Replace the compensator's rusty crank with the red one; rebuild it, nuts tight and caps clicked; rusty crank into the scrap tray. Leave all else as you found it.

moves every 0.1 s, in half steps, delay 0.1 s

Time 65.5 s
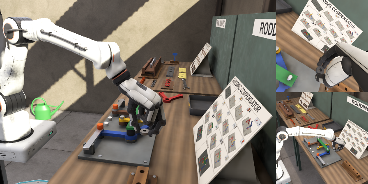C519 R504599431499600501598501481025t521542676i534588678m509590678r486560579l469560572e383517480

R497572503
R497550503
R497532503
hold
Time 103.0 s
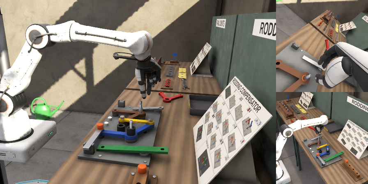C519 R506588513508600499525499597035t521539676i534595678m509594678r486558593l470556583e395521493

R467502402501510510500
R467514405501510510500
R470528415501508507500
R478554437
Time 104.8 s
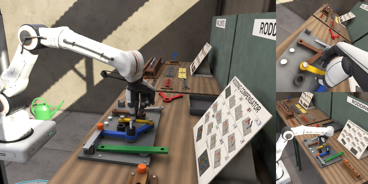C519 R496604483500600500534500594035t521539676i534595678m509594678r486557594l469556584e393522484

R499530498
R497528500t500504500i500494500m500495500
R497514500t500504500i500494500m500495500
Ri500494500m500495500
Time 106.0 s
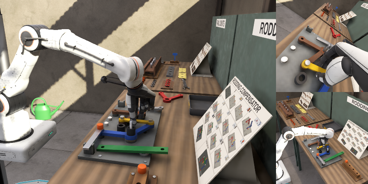C519 R496609483500600500534500594016t521547676i533582678m509586678r486557590l470557581e394522483

R502484499502502509500r500500496l501501497
R503478500503500513500r500501496l500501497
R503476497502498514500r500501496l500501497
R502484493501488510500
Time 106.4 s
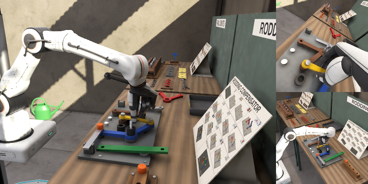C519 R496606483493600501534501594016t521547676i533582678m509586678r486557585l470558577e397525482

R498492488501478504500m499485493r499501496l500501497
R496494485500474500500
R497494484500472500500
R499494483500472500500r500502499l500500499
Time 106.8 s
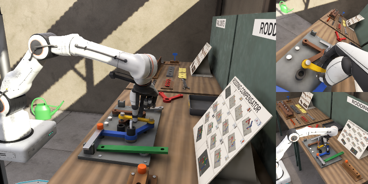C519 R496605480490600500515502599016t521547676i533582678m509586678r486558581l469559573e405532480

R498500486500476500500
R495506491500484494500
R495512497501494489500r499502499
R493514498501500486500
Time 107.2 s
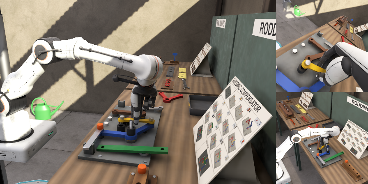C519 R496606478494600499503501600016t521547676i533582678m509586678r486560580l469559573e408534479

R494512500501502486500
R494506500
R497500500500500497500
hold
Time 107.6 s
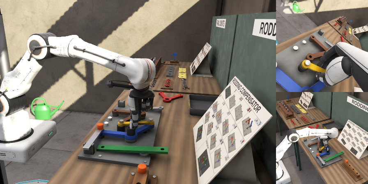C519 R496609478502600500503500600016t521547676i533582678m509586678r485561579l469559572e403530479

hold
hold
Rt503522493i498489496m500489495
Rt501508498i499496499m500496499
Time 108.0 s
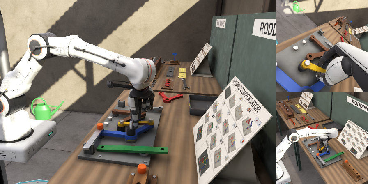C519 R496609478502600500503500600016t521547676i533582678m509586678r485561579l469559572e403530479

Rt500499500i500501500m500501500
R497494500t500499500i500501500
R497486500t500499500i500502500m500502500
R497474500t500498500i500502500m500502500
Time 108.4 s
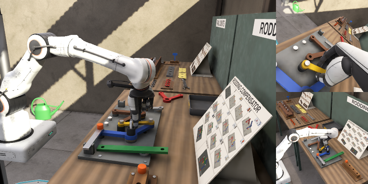C519 R496608478502600500503500600021t521544676i534584678m509588679r485561579l469559572e403530479

R497460500t500495500i500507500m500505500r500499502l500499502
R498446501500502500500t500489500i500513500m500510500r500500505l500500504
R501430510500510500500t500485500i500517500m500514499r500498505l501497507
R503422521500522500500t501485500i500517500m500515499r500497509l501499504
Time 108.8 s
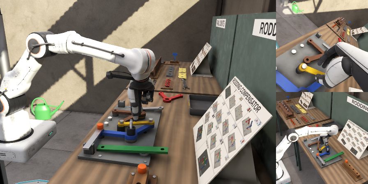C519 R496599478502600500505500600037t521536676i534594678m509596678r485560583l468559575e402529480

R504442539500540500500t501491500l501498506
R506472550500554500500i500505500r500501505l501499505
R505490556500560500500t500499500r500500503l501498504
R505496556502560499500r500500503l501500502
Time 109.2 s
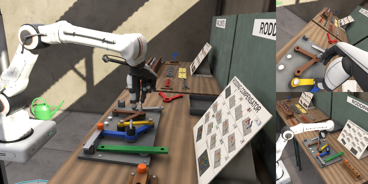C519 R497589487500600499537500593062t522525676i534608678m509608678r486558591l469556583e393522485

R505498556500560497500r500499502l501500501
R505500556500560497500
R505498556500560497500
R504502554500558497500
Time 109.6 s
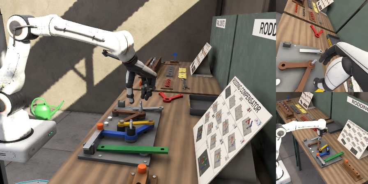C519 R499588501499600500578501563062t521525676i534608678m509608678r486557593l470556584e376512494

R503512550497554497500
R505526546497548497500
R502548530500530497500
R499570511500510497500
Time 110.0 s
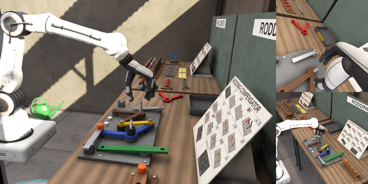C519 R500592510499600500594501534062t521525676i534608678m509609678r486557593l470556584e370510498

R497570500
R497554497
R497528497
hold
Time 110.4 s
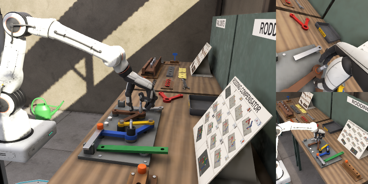C519 R500606510500600500594500533062t521525676i534608678m509609678r486557593l470556584e373511499

R497500500
hold
R497500500t500502500i500498500m500499500
R499512498t500505500i500495500m500496500
R499528498i500495500
